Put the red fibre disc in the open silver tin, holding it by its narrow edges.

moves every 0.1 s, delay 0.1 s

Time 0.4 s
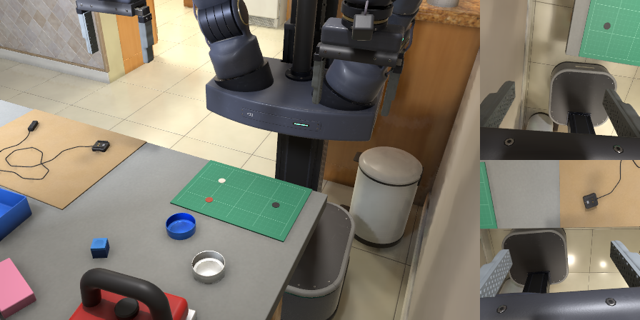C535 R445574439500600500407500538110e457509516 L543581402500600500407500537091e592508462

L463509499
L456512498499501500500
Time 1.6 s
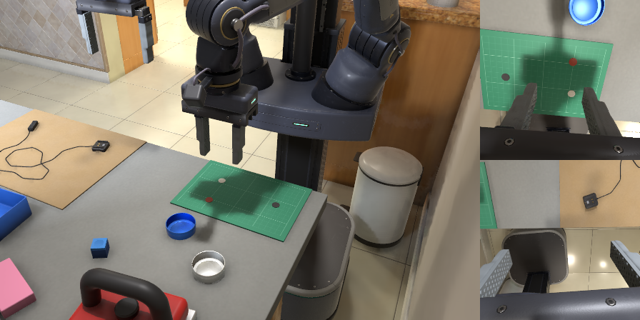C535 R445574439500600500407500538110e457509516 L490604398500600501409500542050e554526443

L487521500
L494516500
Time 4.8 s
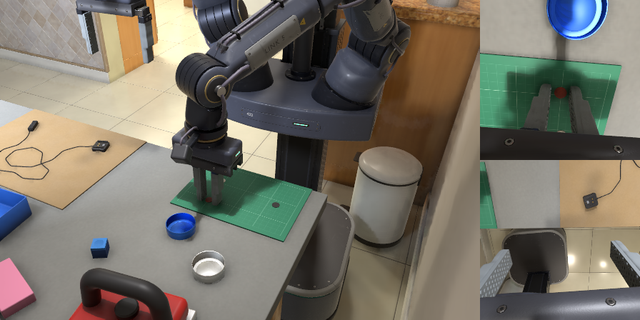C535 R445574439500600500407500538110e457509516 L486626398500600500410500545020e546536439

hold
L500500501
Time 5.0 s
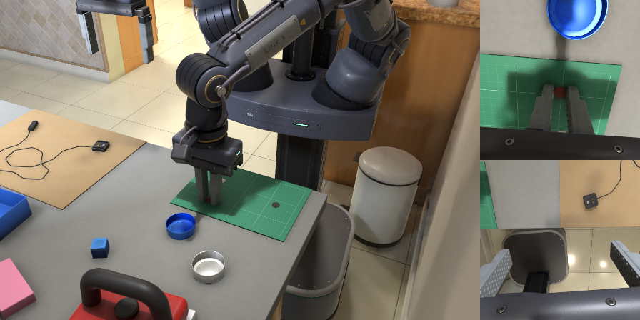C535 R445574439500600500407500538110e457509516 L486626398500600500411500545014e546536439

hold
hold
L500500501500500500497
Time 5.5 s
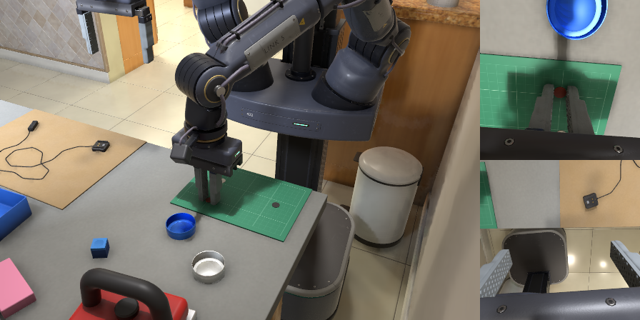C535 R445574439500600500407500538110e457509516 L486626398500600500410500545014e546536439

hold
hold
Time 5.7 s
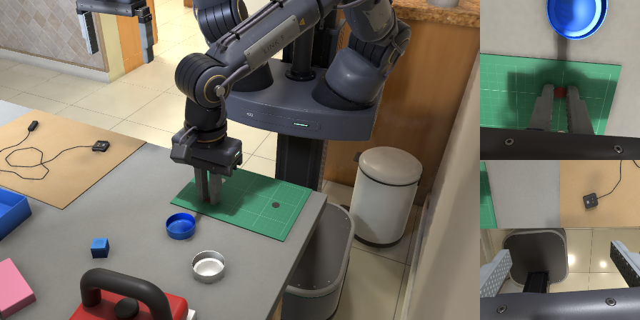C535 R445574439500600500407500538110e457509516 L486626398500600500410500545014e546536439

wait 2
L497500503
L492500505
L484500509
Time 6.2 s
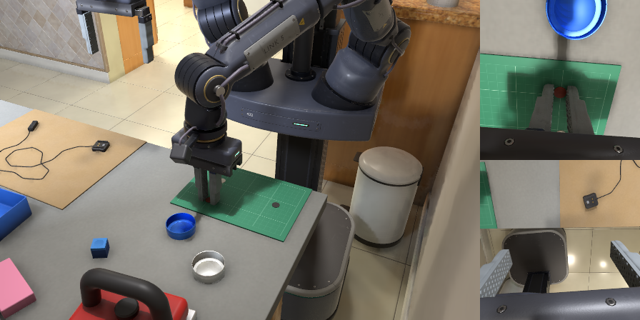C535 R445574439500600500407500538110e457509516 L486626398500600500410500544013e545536439

L478500512
L478500513
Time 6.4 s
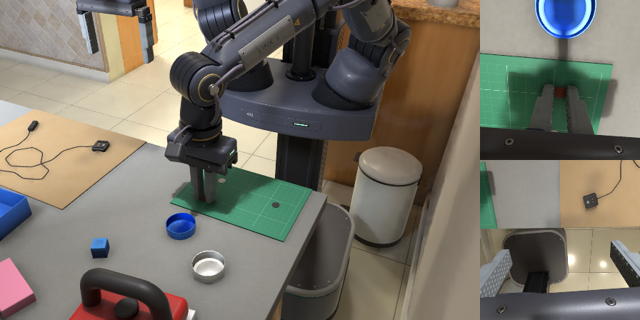C535 R445574439500600500407500538110e457509516 L483626399500600500410500545013e543537440

L480500512
L486500508
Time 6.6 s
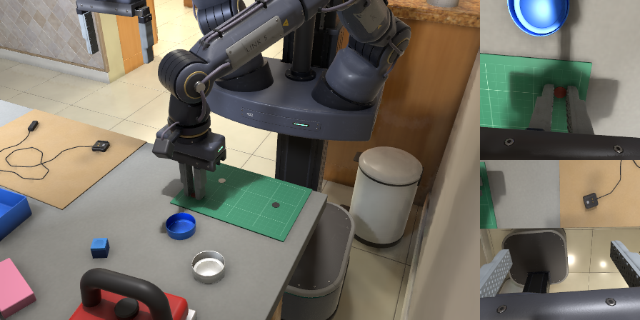C535 R445574439500600500407500538110e457509516 L478626402500600500410500545013e540538441

L490501506
L496501503499500499500
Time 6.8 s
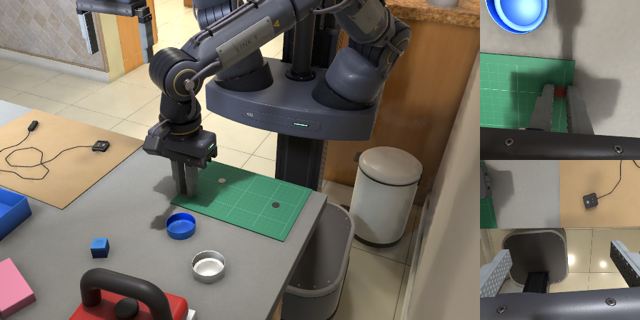C535 R445574439500600500407500538110e457509516 L475626404500600500410500545013e538540442

L500501501498500498500
L502502500498500495500
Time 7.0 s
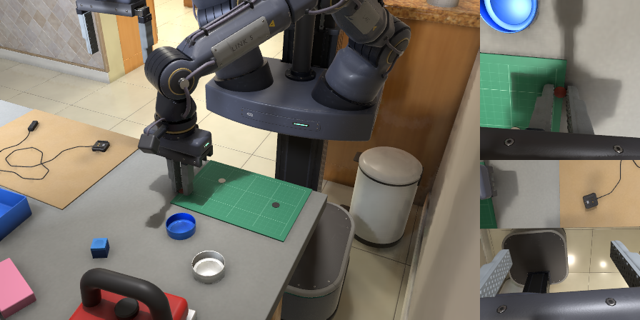C535 R445574439500600500407500538110e457509516 L473626405501600500410501545014e537540442

L502503500497500493500
L501503500496500492500
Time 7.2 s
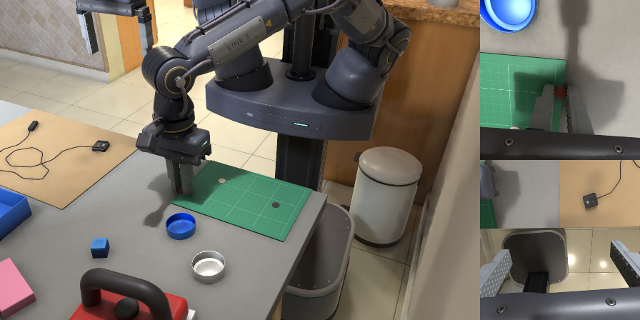C535 R445574439500600500407500538110e457509516 L474626404504600498411504545014e535541443

L502503500496500493500
hold
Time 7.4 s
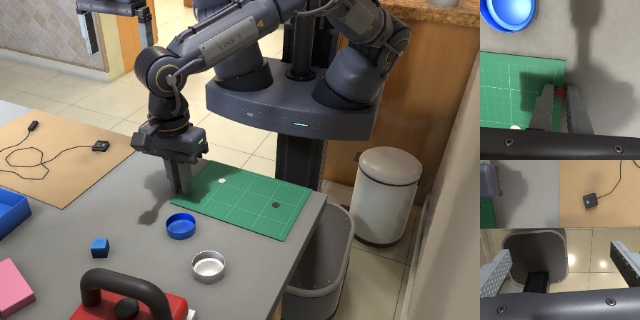C535 R445574439500600500407500538110e457509516 L473626404509599495411510544014e532542445

L502502500
L502497500500500499500
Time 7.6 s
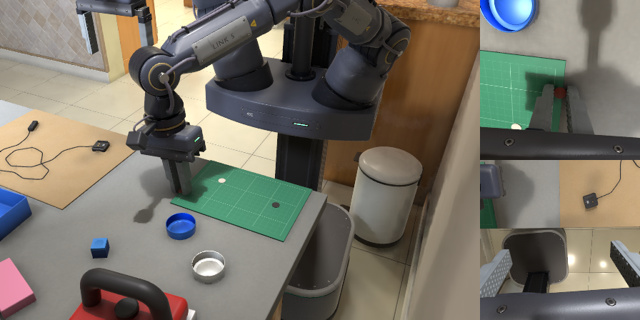C535 R445574439500600500407500538110e457509516 L473626404513599493411514544014e530543446

L503491498
L505482489499500501500
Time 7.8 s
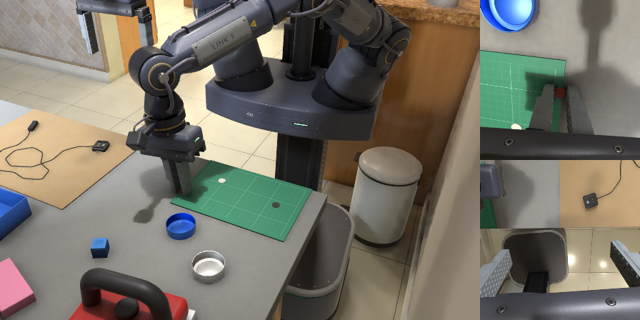C535 R445574439500600500407500538110e457509516 L473626404513599494411514544013e530543446

L509477479499500503500
L513481466498500505500
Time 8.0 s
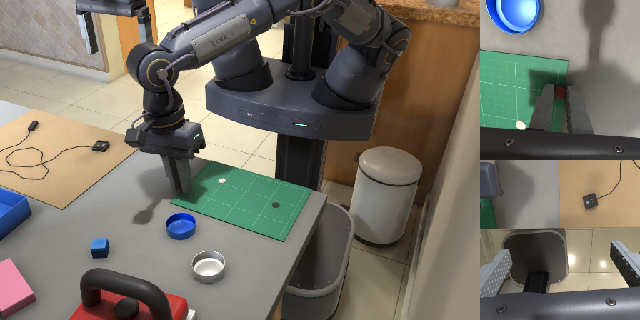C535 R445574439500600500407500538110e457509516 L474623403513599493411515544013e531542446

L516489457498500506500
L518494451498500506500
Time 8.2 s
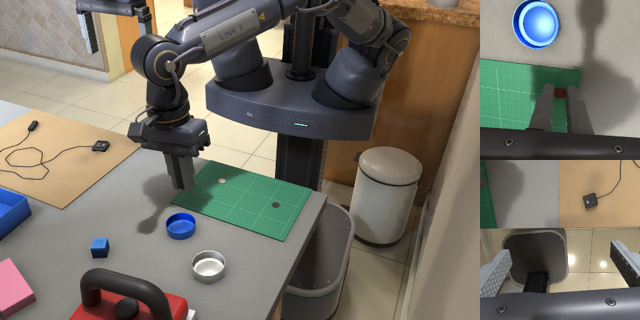C535 R445574439500600500407500538110e457509516 L476619396510599492411512544014e534542444

L518498449498500507500
L518500449497500507500
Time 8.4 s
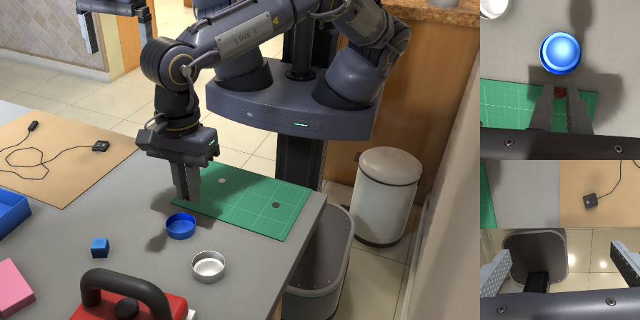C535 R445574439500600500407500538110e457509516 L480618386506599491411509544014e537544440

L517501452497501507500
L515502458497501506500
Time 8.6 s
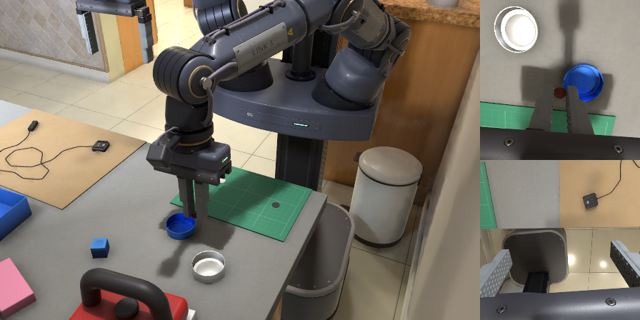C535 R445574439500600500407500538110e457509516 L483618375500599490410505544014e539548435

L513503464497500506500
L510502474498500505500
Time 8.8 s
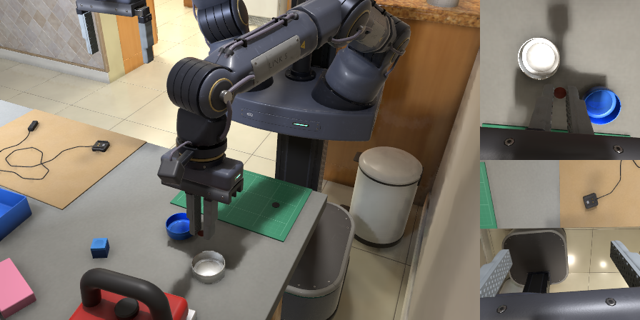C535 R445574439500600500407500538110e457509516 L486618366496599488410502544014e541552431

L506501484499500504500
L503500493499500502500
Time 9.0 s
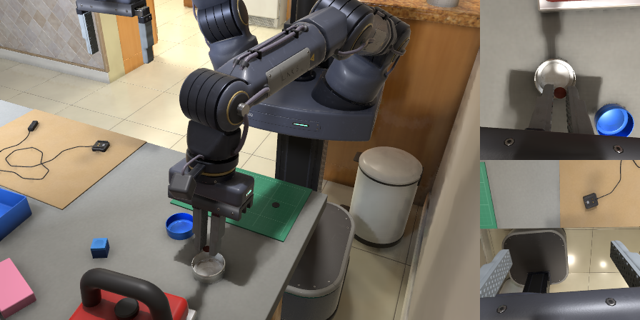C535 R445574439500600500407500538110e457509516 L488619360492599487410499544014e542556429

hold
hold
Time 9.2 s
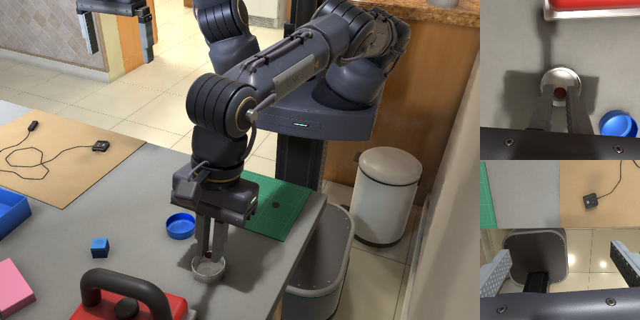C535 R445574439500600500407500538110e457509516 L489619358490599486410497544014e543558428

hold
hold
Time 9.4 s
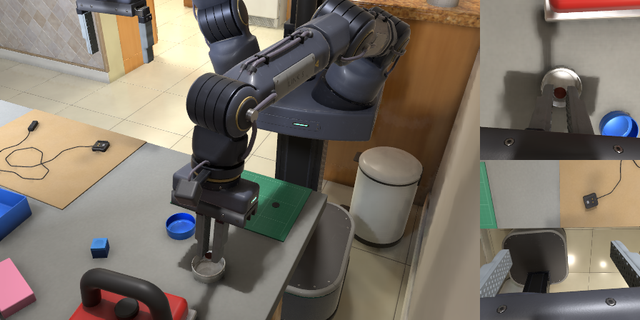C535 R445574439500600500407500538110e457509516 L489619358491599486410498544014e543558428

hold
hold
L500499502
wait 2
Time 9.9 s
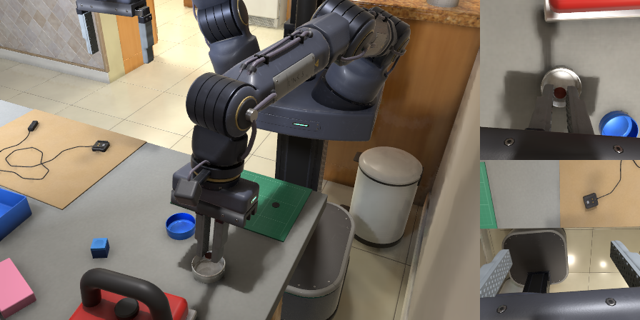C535 R445574439500600500407500538110e457509516 L489619358491599486410498544014e543558428

hold
L501503501
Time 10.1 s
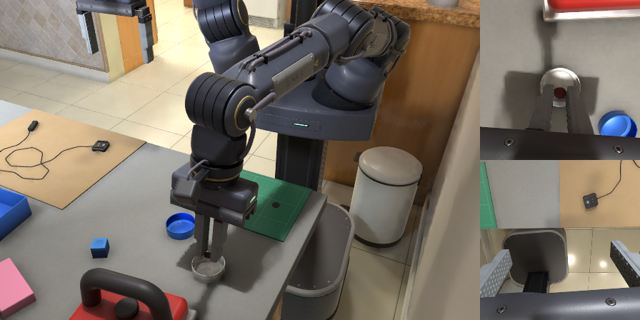C535 R445574439500600500407500538110e457509516 L489619358491599486410498544014e543558428

L501507500
L501511501
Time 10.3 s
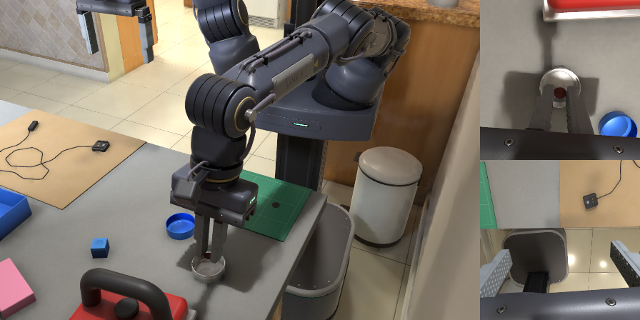C535 R445574439500600500407500538110e457509516 L488620358491599486410498544014e543558428

L501511501
L501510501
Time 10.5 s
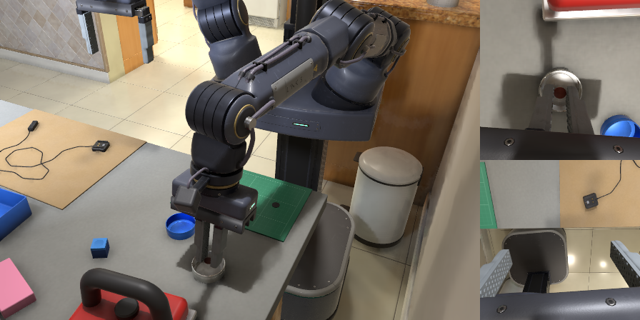C535 R445574439500600500407500538110e457509516 L488622358491599486410498544014e543559428

L501508501
L501505501
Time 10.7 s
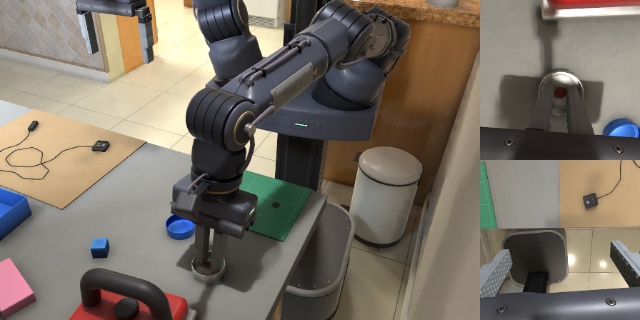C535 R445574439500600500407500538110e457509516 L488625358491599486410498544014e543559428

L501503501
hold
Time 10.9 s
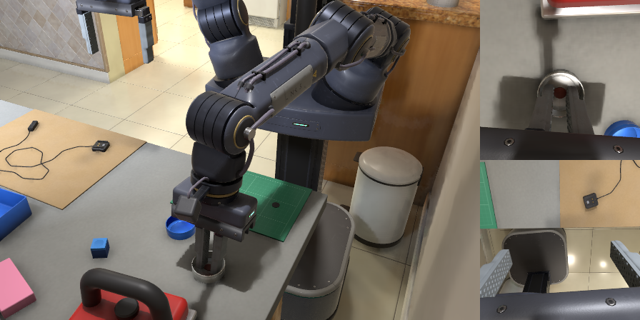C535 R445574439500600500407500538110e457509516 L488626358491599486410498544014e543560428

hold
hold
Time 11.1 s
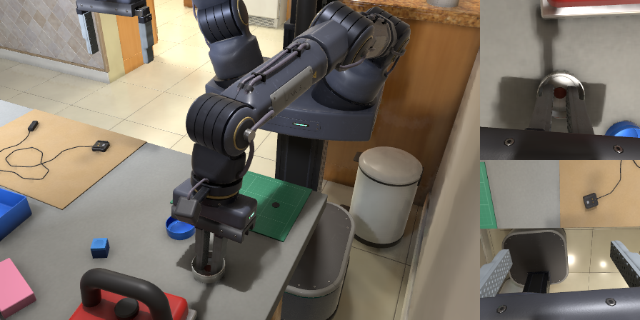C535 R445574439500600500407500538110e457509516 L488626358491599486410498544014e542560427

L501499501500500500503
hold
L501497501
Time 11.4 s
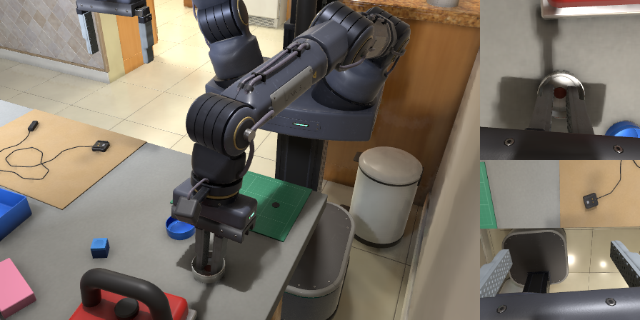C535 R445574439500600500407500538110e457509516 L488626358491599486410498544014e542560427

L501493501
L501486502
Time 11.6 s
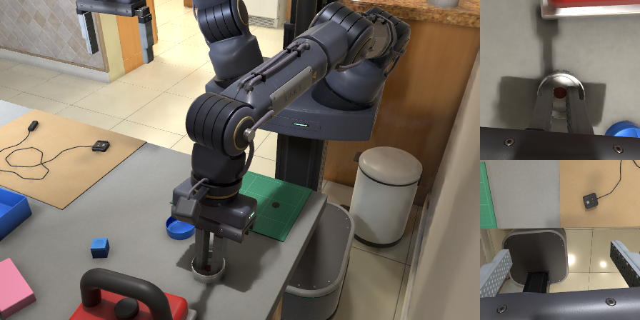C535 R445574439500600500407500538110e457509516 L488625358491599486410498544017e542560427

L501478502
L502470503500500500540
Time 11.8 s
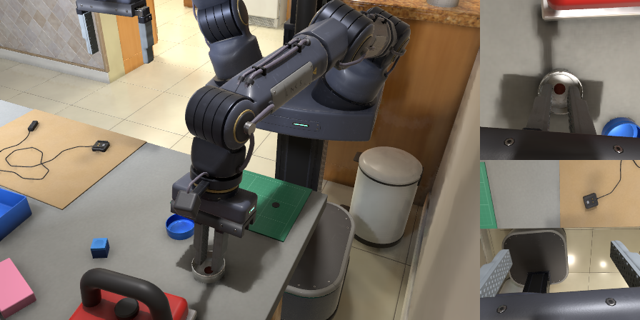C535 R445574439500600500407500538110e457509516 L488622358491599486410498544017e542559428

L503464505500500500540
L506462508500500500530
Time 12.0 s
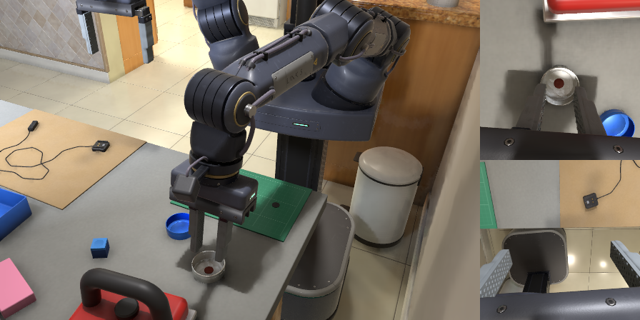C535 R445574439500600500407500538110e457509516 L489616358491599486410498544037e542558428

L510466512
L511475514
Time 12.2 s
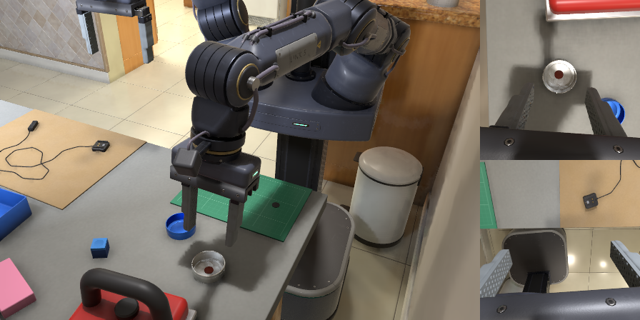C535 R445574439500600500407500538110e457509516 L490608360491599486410498544056e543554430

L509484513
L506492509
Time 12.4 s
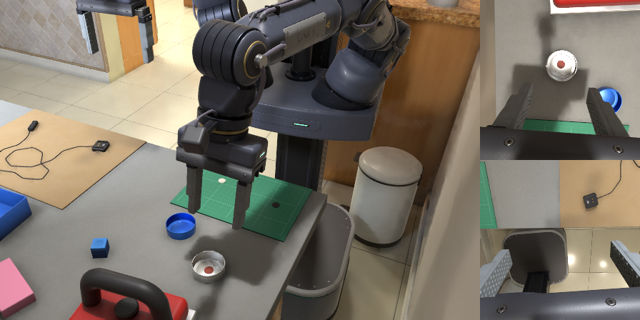C535 R445574439500600500407500538110e457509516 L492603362491599486410498544060e546547431

hold
L502499502
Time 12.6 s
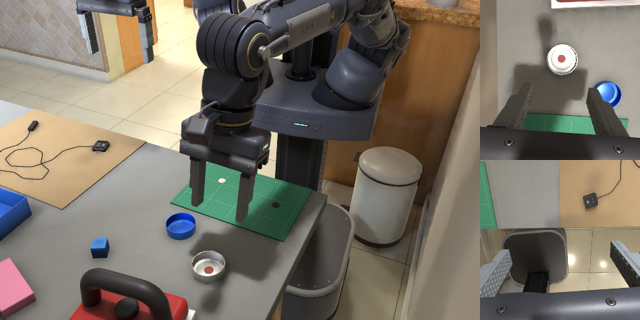C535 R445574439500600500407500538110e457509516 L492602364491599486410498544060e548543432

hold
hold
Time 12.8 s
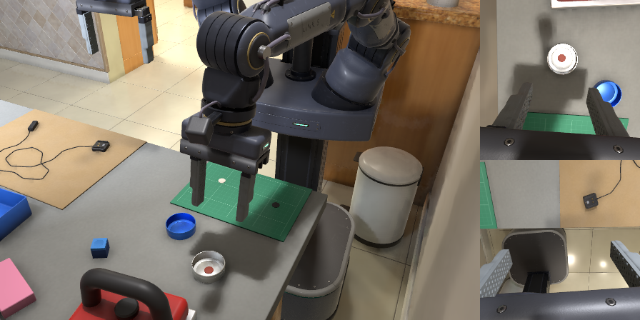C535 R445574439500600500407500538110e457509516 L493602364491599486410498544060e549543433

hold
hold
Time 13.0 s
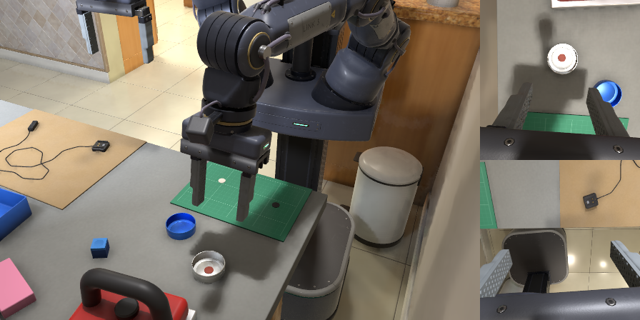C535 R445574439500600500407500538110e457509516 L493602364491599486410498544060e549542433

hold
hold
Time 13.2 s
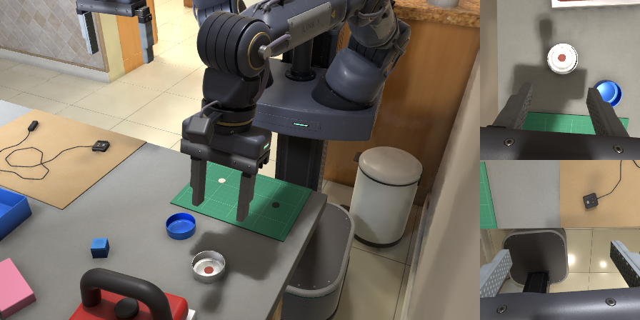C535 R445574439500600500407500538110e457509516 L493602364491599486410498544060e549542433

hold
hold
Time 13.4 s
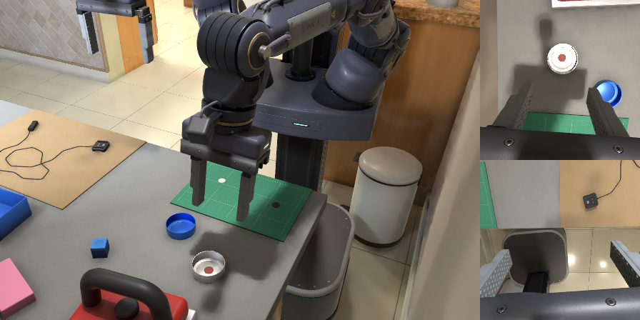C535 R445574439500600500407500538110e457509516 L493602364491599486410498544060e549542433

hold
hold
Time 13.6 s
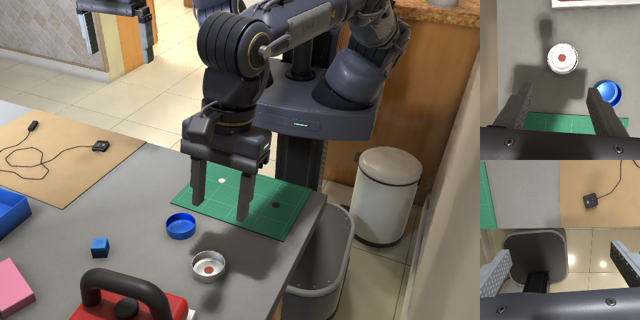C535 R445574439500600500407500538110e457509516 L493602364491599486410498544060e549542433

done
